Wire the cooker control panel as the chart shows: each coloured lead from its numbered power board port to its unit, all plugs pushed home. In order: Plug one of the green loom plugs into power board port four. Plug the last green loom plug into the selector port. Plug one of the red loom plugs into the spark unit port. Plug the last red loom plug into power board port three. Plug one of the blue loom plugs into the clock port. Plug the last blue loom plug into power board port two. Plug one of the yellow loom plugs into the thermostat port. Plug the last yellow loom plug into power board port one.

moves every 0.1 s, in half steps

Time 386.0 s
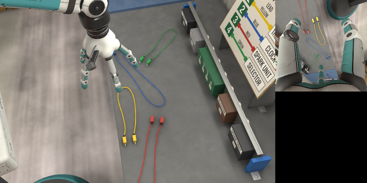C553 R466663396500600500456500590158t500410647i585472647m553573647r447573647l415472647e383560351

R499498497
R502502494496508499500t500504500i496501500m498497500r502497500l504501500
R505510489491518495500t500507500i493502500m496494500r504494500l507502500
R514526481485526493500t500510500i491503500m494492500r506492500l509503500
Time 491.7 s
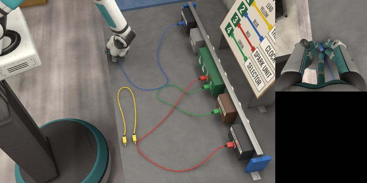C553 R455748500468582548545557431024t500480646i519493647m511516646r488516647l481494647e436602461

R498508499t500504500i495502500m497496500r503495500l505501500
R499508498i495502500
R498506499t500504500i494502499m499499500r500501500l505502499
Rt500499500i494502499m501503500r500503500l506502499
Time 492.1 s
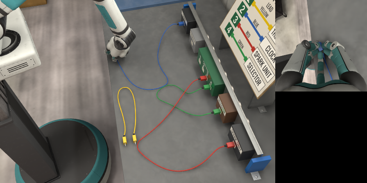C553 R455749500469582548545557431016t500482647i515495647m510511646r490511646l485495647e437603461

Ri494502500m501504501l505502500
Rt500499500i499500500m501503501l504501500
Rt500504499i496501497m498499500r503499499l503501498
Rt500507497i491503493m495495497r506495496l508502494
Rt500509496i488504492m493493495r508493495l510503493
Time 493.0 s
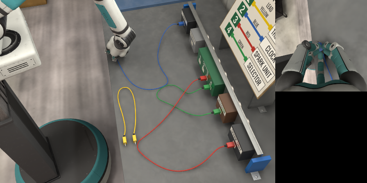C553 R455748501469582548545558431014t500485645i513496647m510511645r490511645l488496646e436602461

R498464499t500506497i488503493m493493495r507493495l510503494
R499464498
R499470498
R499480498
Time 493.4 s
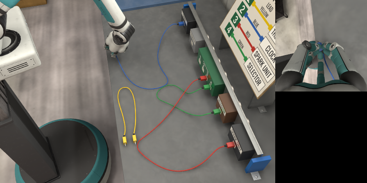C553 R455741501469582548545557431012t500486645i512496646m509511645r490510645l488496646e433597460

R498488499
R498492499
hold
hold
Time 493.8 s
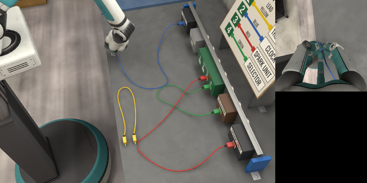C553 R455739501469582548545557431012t500486645i512496646m509511645r490510645l488496646e432595460

hold
R501486496492506491500
R506474493485512481500
R511468491482516476500
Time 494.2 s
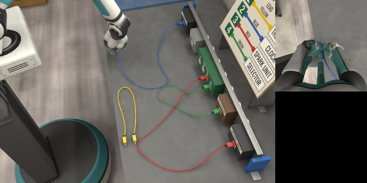C553 R456736500479588544545548425012t500486645i512496646m509511645r490510645l488496646e428590461

R518470489481520473500
R528472483481520473500
R535476479483520474500
R542480477485522475500
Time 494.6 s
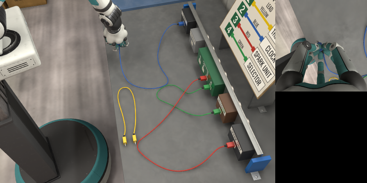C553 R464731496503594533540529413012t500486645i512496646m509511645r490510645l488496646e419581461

R545480474485522475500
R550482471485522475500
R555484470487522473500
R560488468487524473500
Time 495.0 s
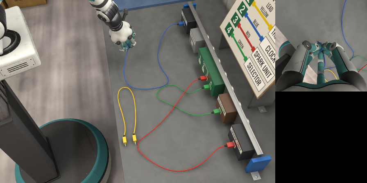C553 R476727490526594520528513405012t500486645i512496646m509511645r490510645l488496646e415578461

R561490464487524475500
R565492465487524475500
R569494466487526475500
R569496464487526475500
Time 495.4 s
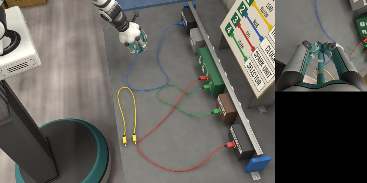C553 R491726482545589504511499401012t500486645i512496646m509511645r490510645l488496646e417580463

R570498462487524473500
R572500463487524473500
R573502465487526473500
R570504467487524473500
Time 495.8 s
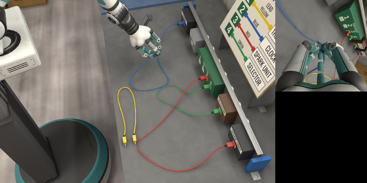C553 R508726474560579486491490401012t500486645i512496646m509511645r490510645l488496646e423586465

R570506467487524473500
R569510466489524474500
R565512470490524472500
R565514471488522471500
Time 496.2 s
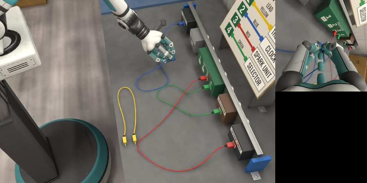C553 R523728466570564469471485405012t500486645i512496646m509511645r490510645l488496646e431597468

R562516475488522471500
R557518477490522470500
R552520478490520470500
R547522481490520470500
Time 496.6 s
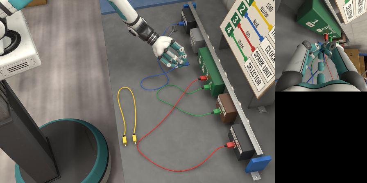C553 R536731461576545452453486413012t500487645i512496646m509511645r490510645l488496646e438613472

R543524484490520470500
R537526488491518468500
R529526492493516469500
R520522496495514474500
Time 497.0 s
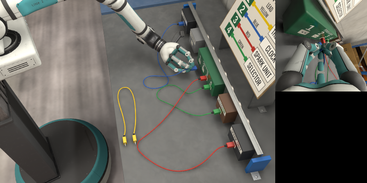C553 R544736458576525440439493421012t500487645i512496646m509511645r490510645l488496646e443633475

R514518496496510478500
R509514498497508482500
R506512500498506487500
R502506499498504491500
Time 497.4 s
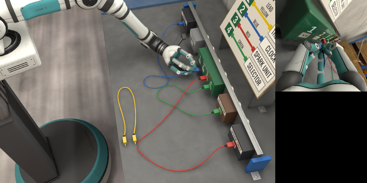C553 R546739458574515435434499425012t500487645i512496646m509511645r490510645l488496646e443646477

R501502498
R498500499499500498500
hold
hold
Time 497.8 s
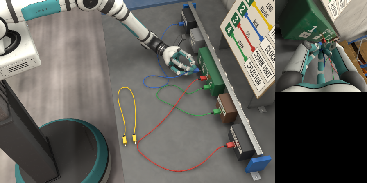C553 R546739458574513434434500425012t500487645i512496646m509511645r490510645l488496646e443649477

R501498498
hold
hold
hold
R503498497501500498500
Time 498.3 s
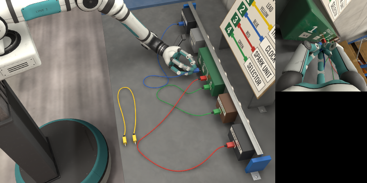C553 R546739458574513434434500425012t500487645i512496646m509511645r490510645l488496646e443649477

R509498497
R509498497501500498500
R506498500
R506496500
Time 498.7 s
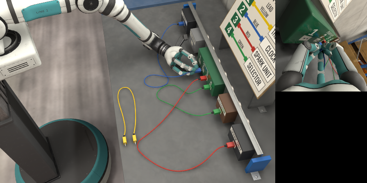C553 R548739458574512434434501425012t500487645i512496646m509511645r490510645l488496646e443651476

R506498500
R506498500
R512498502
R516498503
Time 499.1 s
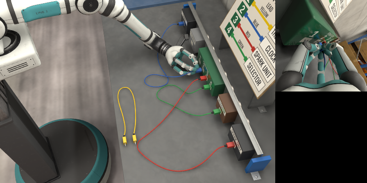C553 R549739458574512434433501426012t500488644i512498646m509512645r490512646l487497646e443652476

R517500505
R519498506
R519498506t500503499r508491494l512501494
R517498505i489501494m493490494
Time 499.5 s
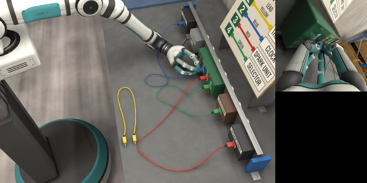C553 R551739459574512433433500426013t500489643i512499646m509513645r490512646l487498646e443655476

hold
R506496500t500501499i490501494m494491495l511501494
R503496497t500502499i488501494m493490494l512501493
hold
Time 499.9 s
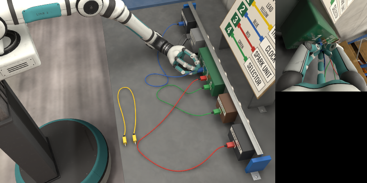C553 R551740459574512434433500426012t500489643i512498646m510513645r490512646l487498646e443655476

hold
R499496498i488502493
R497496497
R497496497l512502493
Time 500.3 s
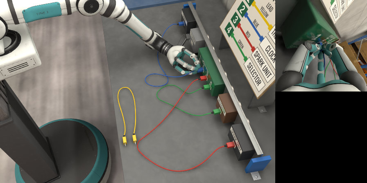C553 R551740459574512434434501425012t500489644i512498646m509512645r490511646l487497646e443653476

R497496497m493491495
R496496499t500501499i493501495m495494496r506495496l508501495
R496496499t500496501i501499498m499500499r502501499l500499498
R496496499t500492502i507497500m502504501r499505501l495497500
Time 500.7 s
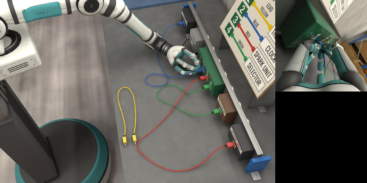C553 R551739459574512434434501425013t500487644i513496646m510511645r490511645l486496646e443653476

R496496501t500492503i507497501m503505502r498506502l494497501
Ri507497502m503506502r499506502l494498501
R496498499t500498501i503499501m501503501r499505501l497499501
Rm500501500r500504500l499500500
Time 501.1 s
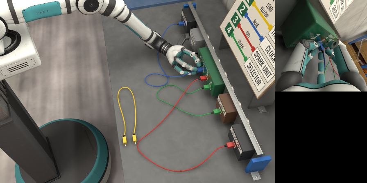C553 R550739459574512434434501425025t500480647i519494647m512517647r488516647l481494647e443652476

Rr500504500
hold
R494498505r501502500
R488498511r501501500
R482494518r501500500
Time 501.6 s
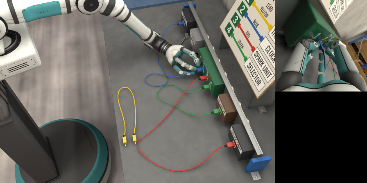C553 R549739461575512434434501425026t500480647i519494647m512517647r487519647l481494647e443652477

R476488518r502499500
R468476516r501498500
R463464512502502501500r500498500
R461464503509510505500
